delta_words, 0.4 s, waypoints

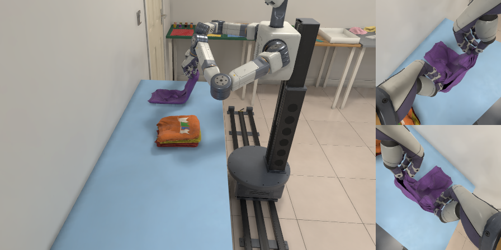R 49 618 1614, 29 95 -11, -95 28 -15, 1, tips 16 42 122, 21 57 125, 4 58 124, -13 54 122, -28 56 109. L 34 619 1479, 31 95 4, 90 -28 -34, 0, tips 16 -43 123, 21 -57 125, 4 -54 124, -12 -51 122, -28 -53 109. Base. Camera 816, 0 55 84, 100 -1 0

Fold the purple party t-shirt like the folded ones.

R left 40 down 10 tipaway 0 close 1t500507498i500495498m500499500r500501500l500500500 L left 40 down 10 tipaway 0 open 1t501492497i500507497m500501499r500499500l500500500 B500500500
